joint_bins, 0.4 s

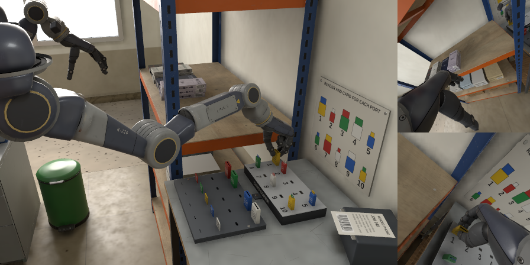R joints -11 60 2 33 -20 -58 30, 744 -127 59, 4 -1 -100, 96 -27 4, 6, tips 15 36 124, 23 57 125, 6 57 125, -10 43 56, -22 42 51. L joints -87 -60 135 130 76 -107 15, 326 355 259, 0 0 -100, -100 0 0, 96, tips 15 12 123, 21 -106 124, 4 -106 125, -13 -107 122, -28 -104 102. Torso joints 635. Base. Camera 66 -790 583, 46 77 -44, 85 -52 -2

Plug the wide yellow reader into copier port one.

129 130 128 114 127 138 132 0 128 130 127 128 127 128 128 126 127 128 128 128 128 128 128 126 127 127 127 126 129 129 255 128 128 128 128 128 128 128 128 128 128 128 128 128 128 128 128 128 128 128
